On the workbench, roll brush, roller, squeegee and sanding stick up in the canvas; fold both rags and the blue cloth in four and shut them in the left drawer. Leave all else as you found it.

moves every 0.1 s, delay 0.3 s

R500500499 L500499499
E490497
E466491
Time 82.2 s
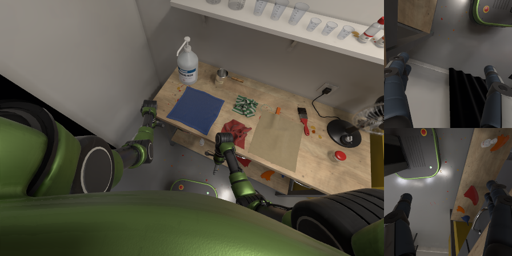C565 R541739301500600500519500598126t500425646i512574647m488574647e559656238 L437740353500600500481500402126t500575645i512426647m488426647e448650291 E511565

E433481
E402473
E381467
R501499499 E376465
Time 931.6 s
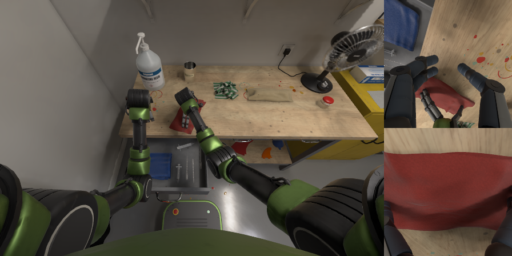C558 R497687390500600499480499402126t500397627i512602629m488602629e532639296 L445660369497600508469492595033t500526645i512475646m488475646e449653275 E500558

R501501499498489500500t500497498
R500501499499492500500t500496497
hold
Rt500499499
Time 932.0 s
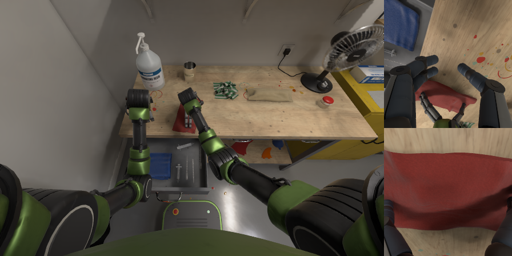C558 R498686391500600500498500400126t500400629i512602629m488602629e534640295 L445660369497600508469492595033t500526645i512475646m488475646e449653276 E500558

hold
hold
R501493499i500501499
R501486499
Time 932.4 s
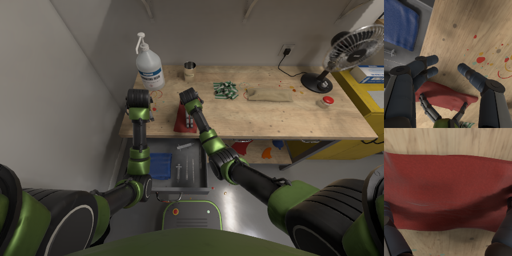C558 R497687391500600499505499400126t500396626i512602629m488602629e534640295 L445660369497600508469492595033t500526645i512475646m488475646e449653275 E500558

R502476499500500501500t500501500
R503470498500501502500
R508466497500502504500
R513467496500502505500t500497498
R519470496500503505500t500496497
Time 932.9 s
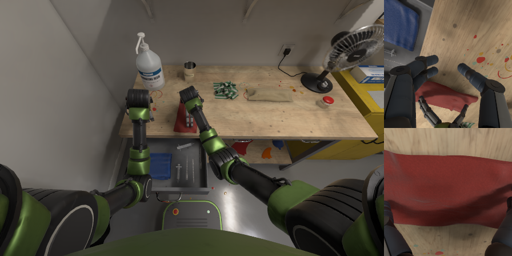C558 R498683391500600499505499400126t500398627i512602629m488602629e534640295 L445660369497600508469492595033t500526645i512475646m488475646e449653275 E500558

R521473495500503505500
R522477495500503504500
R521481495500502503500
R517486495500501502500
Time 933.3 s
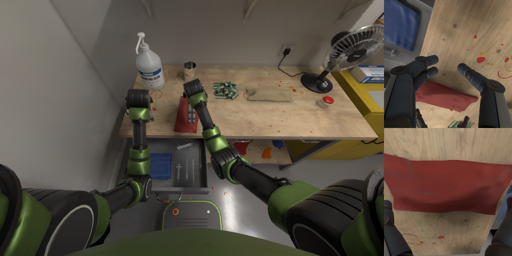C558 R501672390495600499503500400126t500398627i512602629m488602629e537640296 L445660369497600508469492595033t500526645i512475646m488475646e449653275 E500558

R513490496500501502500
R508495497
hold
hold
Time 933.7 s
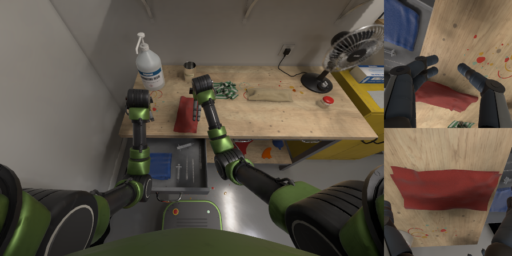C558 R508665389490600500500500400126t500397627i512602629m488602629e540641295 L445660369497600508469492595033t500526645i512475646m488475646e449653275 E500558

hold
Ri500501500m500501500
Rt500504503i500497503m500497503
Rt500512510i500487510m500487510
Rt500521515i500478515m500478515
Rt500523515i500476514m500476514
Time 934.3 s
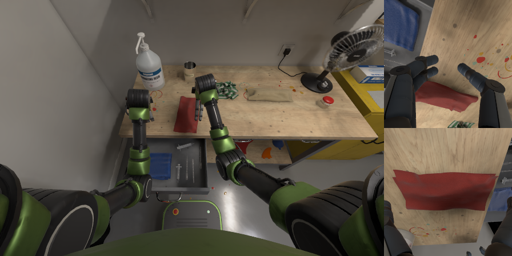C558 R510664388489599500500500400126t500397627i512602629m488603628e541642295 L445660369497600508469492595033t500526645i512475646m488475646e449653275 E500558

hold
hold
hold
hold
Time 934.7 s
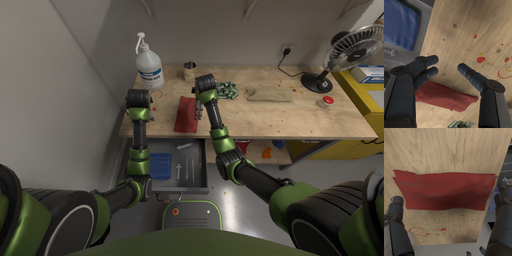C558 R510664388489599500500500400126t500416641i512583642m488583642e541642295 L445660369497600508469492595033t500526645i512475646m488475646e449653275 E500558

Rt500505500i500495500m500495500 L504499500500501500500t500499500
R500499499500501500500t500513500i500487500m500487500 L508499502500502499500t500500501
Ri500488500m500487500 L512499505500503498500t500500501
R500500499500502500500t500511500i500488500m500488500 L515500507499504498500t500501500
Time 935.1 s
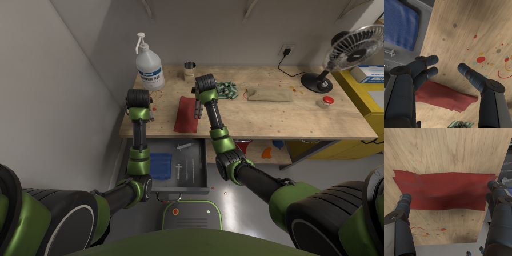C558 R510664388489599500500500400126t500425645i512574646m488574646e541642295 L445660369497600508469492595033t500526645i512475646m488475646e449653275 E500558

R500500499501502500500t500511500i500488500m500488500 L517500508499504498500t500500499
R500501499501503500500t500512500i500488500m500488500 L518501508499505498500
R500501499500503500500t500511500i500488500m500488500 L518501508499505498500
R500501499t500511500i500488500m500488500 L517500508499505497500
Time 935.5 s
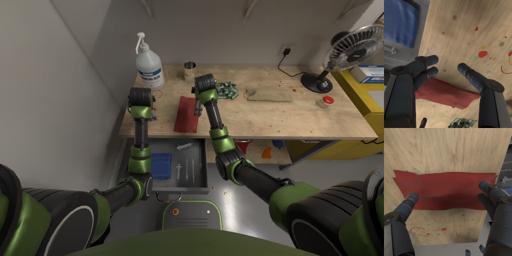C558 R510664388489599500498500400102t500439646i512559647m488559647e541642295 L449660371500600507472493596034t500526646i512475646m488475646e449652277 E500558

R499501499500502500500t500511500i500488500m500488500 L517501508499504497500
R499501499500502500500t500511500i500488500m500488500 L517501508499504497500
R499502499500502500500t500511500i500488500m500488500 L518502508499505498500
R499502499t500512500i500488500m500488500 L517502508499505498500
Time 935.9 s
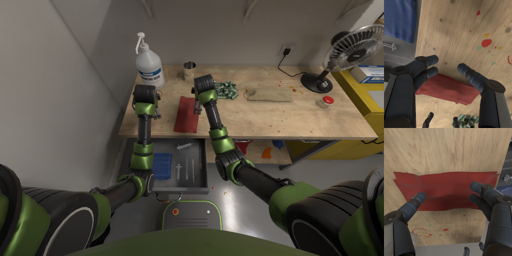C558 R510664388489599500495500400073t500453646i512544647m488544647e541642295 L455661374503600506478495597033t500526645i512475646m488475646e450651280 E500558

R499503499t500512500i500490500m500490500 L517503507499505498500
R499505498t500506500i500495500m500495500 L517502507499505497500
R498506498i500499500m500499500 L517502507499505497500
R498507499t500508498i500494499m500494499 L517502508499504497500
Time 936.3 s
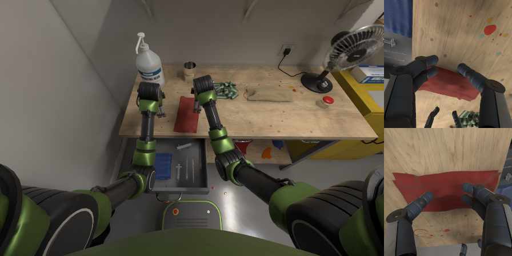C558 R509665388489599500493500400045t500467646i512530647m488530647e540642294 L461662377506600504483497599033t500526645i512475646m488475646e452650283 E500558

R498507499t500503500i500498500m500498500 L517503508499504498500
R499507499t500508498i500494499m500494499 L518503508499504498500
R499507499t500498500i500501500m500501500 L518503508500505499500
R499506499 L518504507500504499500
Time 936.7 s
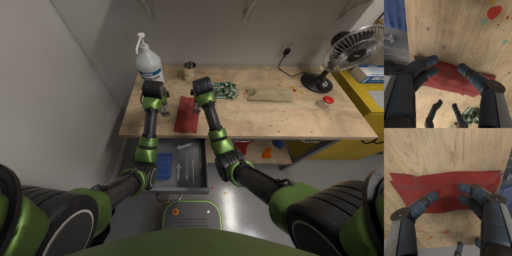C558 R509668388489599501493500400032t500475645i512524646m488524646e540642294 L467663380509600502489499599033t500526645i512475646m488475646e453648286 E500558

R499505498 L517504507500504500500
R500505498t500499501 L517504507500504500500
R500505499 L517504507501504500500
R500505499 L517505507501503500500
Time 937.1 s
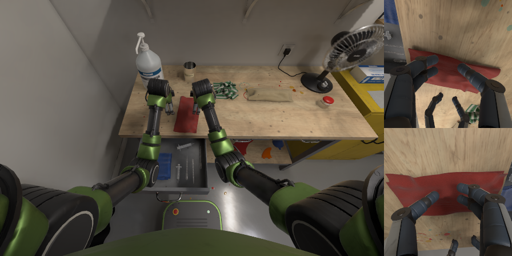C558 R508670388489599500493500400031t500475645i512524646m488524646e540643293 L473664383511599501494500600033t500526645i512475646m488475646e455647288 E500558

R500505499 L516506507501503500500
R501506499 L516508507500504500500
R501507499 L514510506500505500500
R501507499 L512512505500505500500
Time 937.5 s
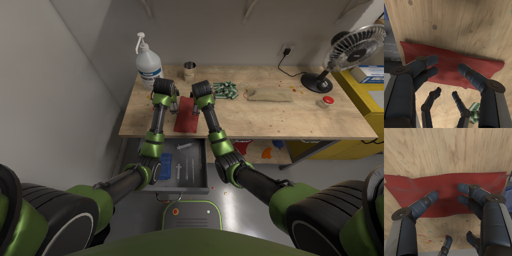C558 R508672388489599500493500400032t500475646i512524646m488524646e540643292 L479666386510599501498500600033t500526645i512475646m488475646e457646290 E500558

R500507499 L508515503
R500507499 L504516501500502500500
R500506499 L501516499
R500505499 L500514498
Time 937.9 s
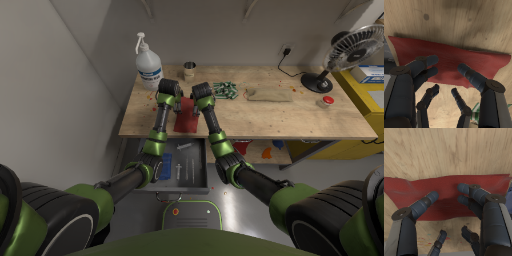C558 R508675388489599500493500400032t500475646i512524646m488524646e541644292 L484670389510599500504500600033t500526645i512475646m488475646e458644292 E500558

R500503499 L500511499
R500502499 L500508499
hold
L500502499
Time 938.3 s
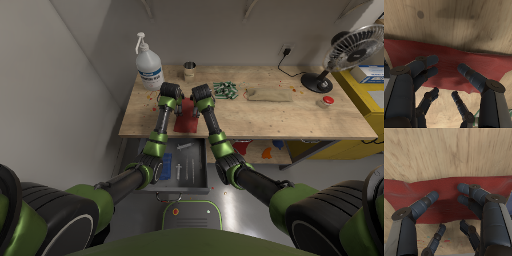C558 R508677388489599500493500400032t500475646i512524646m488524646e541644291 L484676389510599499505500600033t500526645i512475646m488475646e459645291 E500558

hold
hold
hold
hold
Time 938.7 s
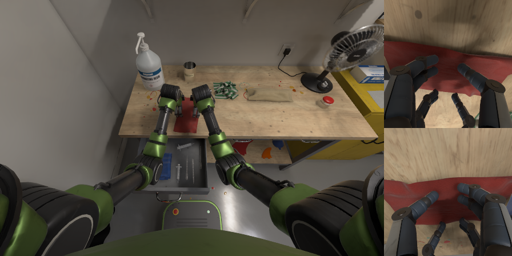C558 R508678388489599500493500400032t500475646i512524646m488524646e541644291 L484678389510599499505500600033t500526645i512475646m488475646e458645291 E500558

hold
hold
R499499499
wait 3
R501502498 L500501498
R501504497 L500503497
L500503497
hold
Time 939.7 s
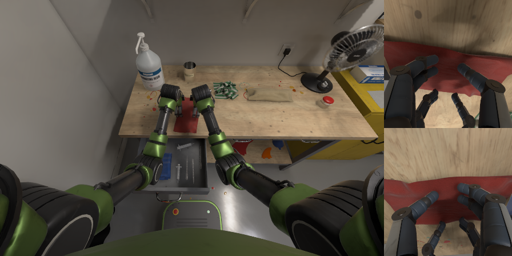C558 R508678388489599500493500400032t500475646i512524646m488524646e541644291 L484678389510599499505500600033t500526645i512475646m488475646e458645291 E500558

hold
L500500499
hold
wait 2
R500501499 L500501499
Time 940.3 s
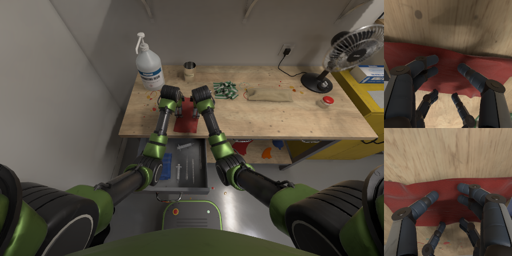C558 R508679388489599501493500400032t500475646i512524646m488524646e541644291 L484679389510599499505500600033t500526645i512475646m488475646e458646290 E500558

R500503499 L500503499
R500505499 L500505499
R500505499 L500505499
R500505499 L500504499
R500504499 L500503499
R500504499 L500503499
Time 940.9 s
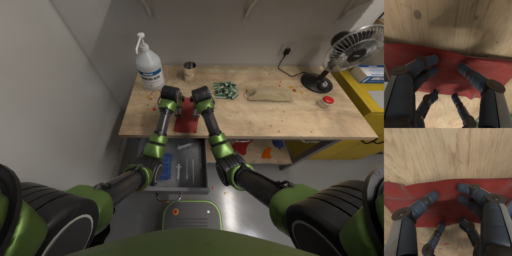C558 R508680388489599500493500400032t500475646i512524646m488524646e541645290 L484680389510599499505500600033t500526645i512475646m488475646e458646290 E500558

R500503499 L500503499
hold
Ri500500501
hold
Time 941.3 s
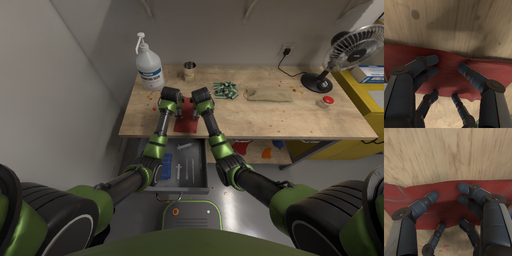C558 R508682388489599500493500400032t500475646i512524646m488524646e541645290 L484681389510599499505500600033t500526645i512475646m488475646e458646289 E500558

L500501499t500496499i500503500m500504499
Rt500499500 Lt500491498i500506499m500507499
Lt500490497i500508498m500508498
Lt500494499i500506499m500505499
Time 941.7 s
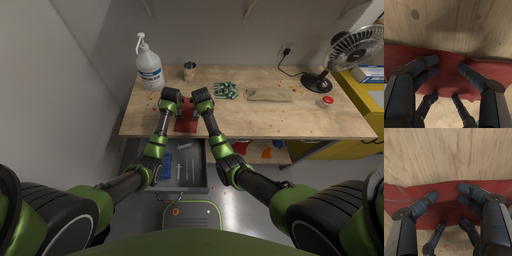C558 R508682388489599501493500400032t500475646i512524646m488524646e541645291 L484682389510599499505500600033t500526645i512476646m488475646e458646290 E500558

Lt500498500i500503500
Lt500501501i500500501m500500501
Lt500502501
Rt500505500i500496501m500496501 Lt500494499i500506499m500505499
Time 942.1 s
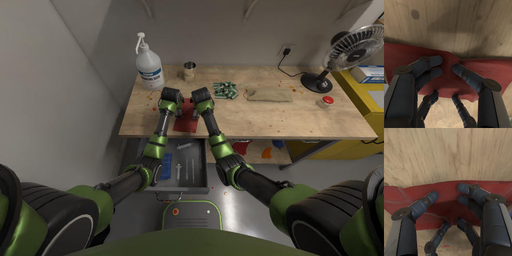C558 R508682388490599500493500400032t500474646i512524646m488524646e541645291 L484682389510599499505500600018t500517643i512482645m488483645e458646290 E500558

Ri500496500 Lt500483493i500514495m500514495
Rt500505500i500495500m500495500 Lt500473486i500523491m500522491
Rt500505500i500495500m500494500 Lt500477487i500520492m500519492
Rt500505500m500494500 Lt500484492i500516494m500515494
Rt500505500i500496501m500495500 Lt500485492
Rt500505500i500496501m500494500 Lt500484492i500516493m500515493
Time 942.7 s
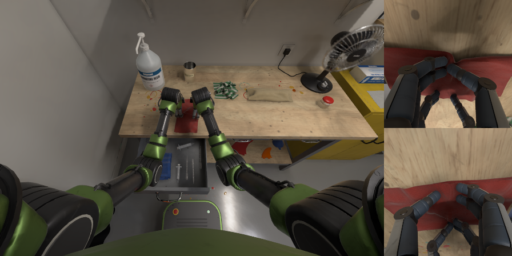C558 R508682388489599500493500400025t500479646i512522646m488521647e541645291 L484682389510599499505500600000t500504638i512492642m488493642e458646290 E500558

Rt500505500i500496501m500494500 Lt500483491i500517492m500516493
Rt500505500i500495500m500494500 Lt500483490m500516492
Rt500505500i500495500m500494500 Lt500482489i500518491m500517491
Rt500505500i500495500m500493499 Li500519490
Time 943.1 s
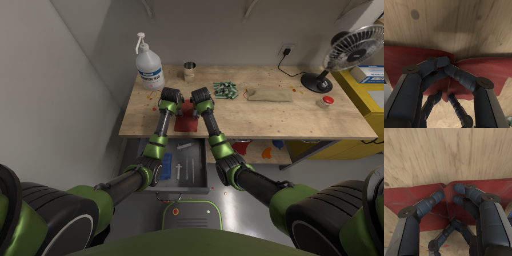C558 R508682388489599500493500400014t500484646i512517647m488514647e541645291 L484682389510599499505500600000t500502639i512494643m488495643e458646290 E500558

Rt500505500i500496500m500493499 Lm500516492
Rt500506500i500495500m500493499
Rt500501499i500499500m500493499
Rt500509496i500494498m500492497 Lt500483489
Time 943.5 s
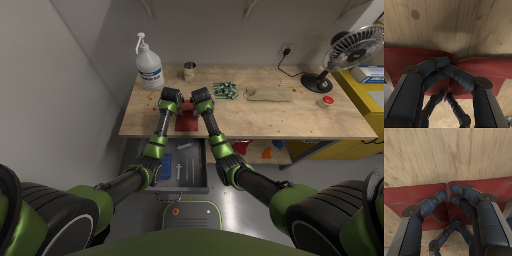C558 R508682388489599500493500400003t500490646i512513647m488508647e541645291 L484682389510599499505500600000t500501639i512494644m488497643e458646290 E500558

Rt500521489i500484493m500483491
Rt500532480i500475488m500475485
Rt500533477i500474486m500472483
Rt500531479
Ri500477488
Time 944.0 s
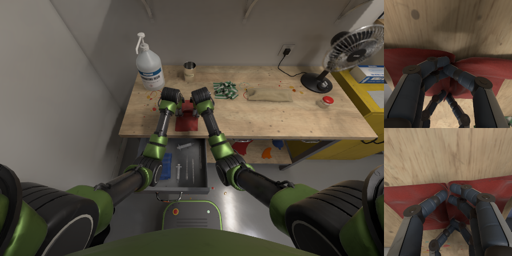C558 R508682388489599501493500400000t500491646i512511647m488506648e541645291 L484682389510599499505500600000t500501639i512494644m488498643e458646290 E500558

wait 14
R502500498 L500499499
R502498498 L500496499
R501495499 L500493499
R501491499 L500489500i500519490
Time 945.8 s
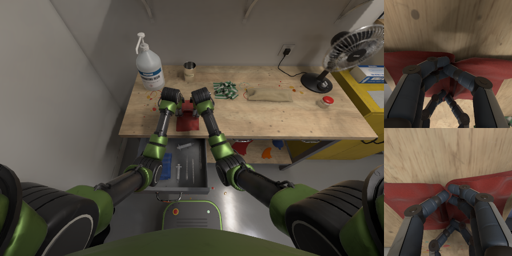C558 R507682388489599501493500400000t500494645i512508645m488506647e541645291 L484682389510599499505500600000t500501639i512494644m488498643e458646290 E500558

R501487499 L500486499
R501483498 L500483499
R501480499 L500481499i500519490
R500479499 L500479499
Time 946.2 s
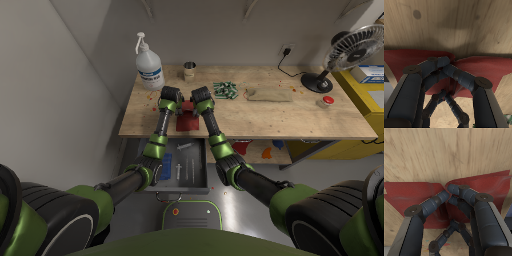C558 R508680388489599500493500400000t500494645i512508645m488506647e541645290 L484680389510599499505500600000t500500639i512494644m488498643e458646289 E500558

R500485499 L500484499
R500492499 Lt500483490
hold
hold
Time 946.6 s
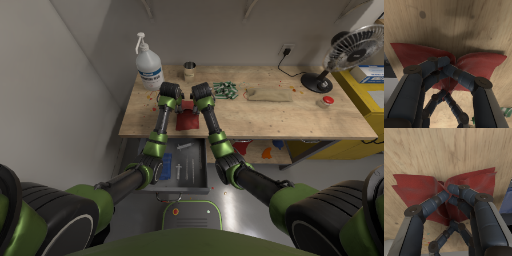C558 R508673388489599501493500400000t500494645i512508645m488506647e541644291 L484673389510599500505500600000t500500639i512494644m488498643e458645291 E500558

Lt500482489i500520489m500516491
Lt500483489m500515491
Lt500493495i500511494m500506496
Lt500513504i500493500m500488502
Lt500527506i500480502m500478503
Lt500529506i500477502m500477503
L500499499t500519503i500484502m500483502
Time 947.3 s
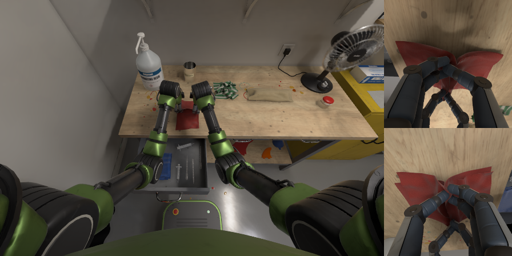C558 R508672388489599500493500400000t500494645i512508645m488506647e540643292 L484672389510599499505500600000t500501639i512494644m488497643e459645292 E500558

Lt500507501
hold
hold
hold
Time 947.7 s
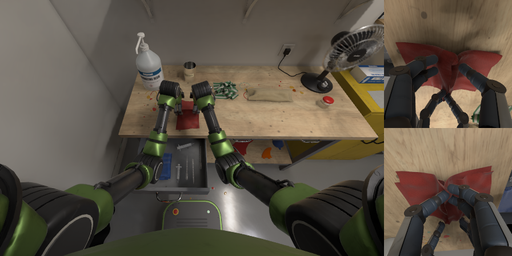C558 R508672388489599500493500400000t500494645i512508645m488506647e540643292 L484672389510599499505500600038t500529645i512473646m488474646e459645291 E500558

hold
hold
hold
L501499499
L501498499
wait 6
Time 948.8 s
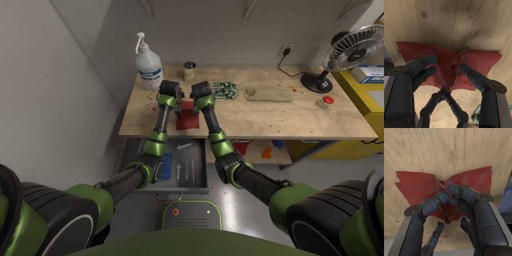C558 R508672388489599500493500400000t500494645i512508645m488506647e540643292 L484672389510599499505500600040t500529646i512472647m488472646e459645292 E500558

hold
L501501502
L502503504
L502506504
L502508502
L501510501
L501509500
L500507499
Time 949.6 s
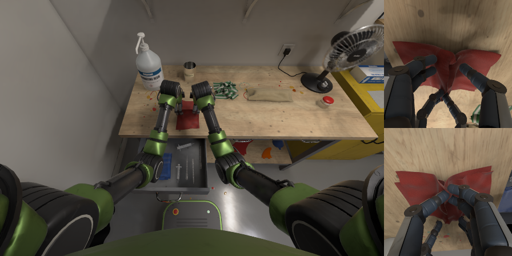C558 R508672388489599500493500400000t500494645i512508645m488506647e540643292 L485673390510599499505500600040t500529646i512472647m488472646e459644292 E500558

hold
hold
hold
Lt500495500i500504500m500504500
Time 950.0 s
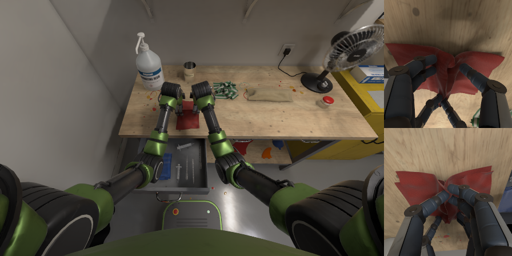C558 R508672388489599500493500400000t500494645i512508645m488506647e540643292 L485676390510599499505500600040t500529646i512472647m488472646e459644292 E500558

Li500505500
Lt500495500i500505500m500505500
Lt500495500i500505500m500504500
Lt500495500i500505500m500504500
Lt500495500i500505500m500504500
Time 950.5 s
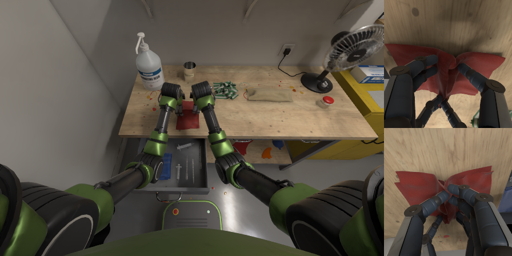C558 R508673388489599500493500400000t500494645i512508645m488506647e540643292 L485677390510599499505500600034t500526646i512475647m488475646e459644292 E500558

Lt500495500i500505500m500504500
Lt500495500i500505500m500504500
Lt500495500i500505500m500504500
Lt500495500i500505500m500504500
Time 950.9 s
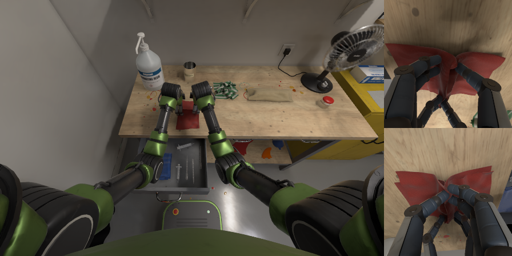C558 R508673388489599500493500400000t500494645i512508645m488506647e540643292 L485677390510599499505500600023t500520646i512481647m488479646e459644292 E500558

Lt500495500i500506500m500504500
Lt500495500i500506500m500505500
Lt500494500i500506500m500505500
Lt500494499i500506499m500505500
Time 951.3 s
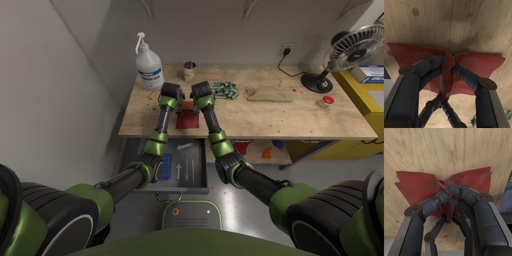C558 R508672388489599500493500400000t500494645i512508645m488506647e540643292 L485677390510599499505500600012t500514646i512486647m488484646e459644292 E500558

Lt500494499i500507499m500505500
Lt500493499i500507499m500506500
Lt500498499i500508499m500507499
Li500503498m500508499
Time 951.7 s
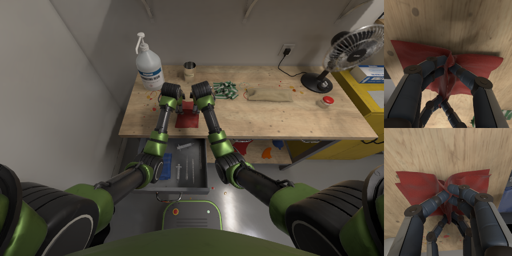C558 R508672388489599500493500400000t500494645i512508645m488506647e540643292 L485677390510599499505500600002t500509646i512491648m488488647e459644292 E500558

Lm500508499
Lm500508499
Lt500491496i500509497m500507497
Lt500479489i500518492m500516491
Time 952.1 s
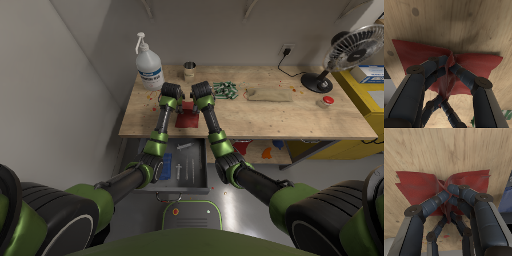C558 R508673388489599500493500400000t500494645i512508645m488506647e540643292 L485677390510599499505500600001t500511647i512492648m488492648e459644292 E500558

Lt500468480i500527486m500524485
Lt500466477i500528483m500527483
Lt500467478m500526484
Li500528484
hold
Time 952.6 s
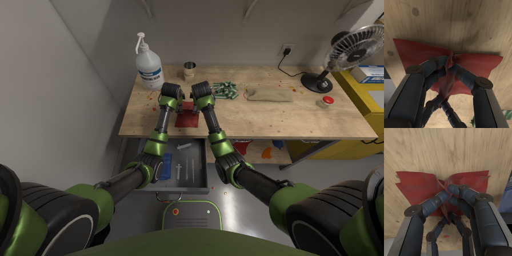C558 R508673388489599500493500400000t500494645i512508645m488506647e540643292 L485677390510599499505500600000t500510646i512493648m488494648e459644292 E500558

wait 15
L500496498
L499493497
L499491497
L499491496
L499491496
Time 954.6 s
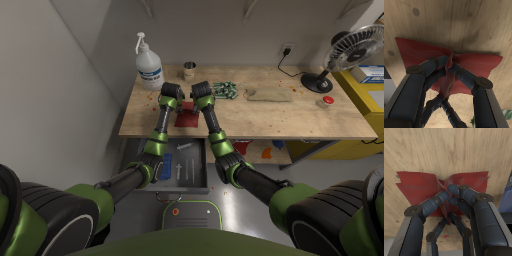C558 R508673388489599500493500400000t500494645i512508645m488506647e540643292 L485676390510599499505500600000t500509646i512493647m488494647e459644292 E500558

L499491497
L499493498
hold
hold
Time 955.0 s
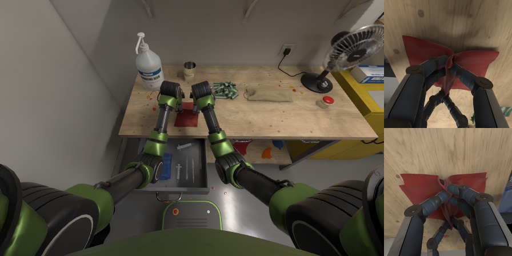C558 R508672388489599500493500400000t500494645i512508645m488506647e540643292 L485673389510599499505500600000t500509646i512493647m488494647e459644292 E500558

hold
R501493499501500500500 L500493499501500500500
R501486499 L500486498
R500477498502499500500 L499477497502499499500
R500471498502498499500 L499472496502498499500
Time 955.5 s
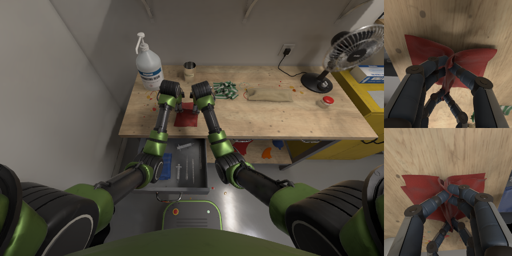C558 R508672388489599501493500400000t500494645i512508645m488506647e540643292 L485672389510599499505500600000t500509646i512493647m488494647e459644292 E500558

R499468497502498499500 L499469495502497500500
R500466497502498500500 L499468495503498500500
R500466496503498500500 L499467494504498500500
R499467495504498500500 L498467493504498500500
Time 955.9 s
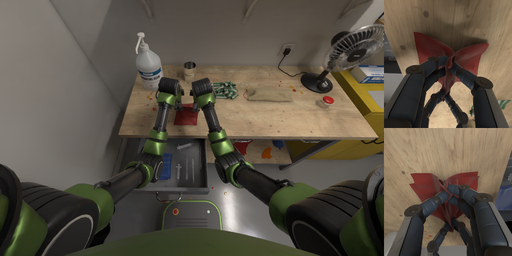C558 R508666387489599502494502400000t500494645i512508645m488506647e540643293 L484666389511599501504498600000t500509646i512493647m488494647e459644292 E500558

R499467493505498500500 L498468491505498500500
R499468492506498500500 L498469490505498500500
R499471491505498500500 L498472490505498500500
R498475491504498499500 L498476491504498500500
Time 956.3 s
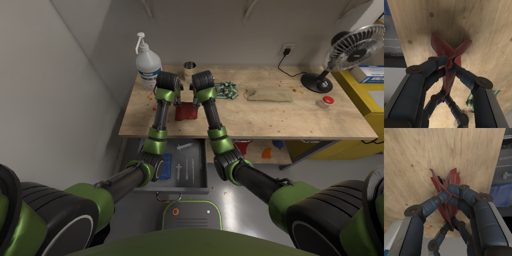C558 R507654387489599506496505400000t500494645i512508645m488506647e539641294 L484655387510599506501494600000t500509646i512493647m488494647e460643293 E500558

R499481492503499499500 L499481492503499500500
R499485494503499500500 L499486494503499500500
hold
L500496497501500500500
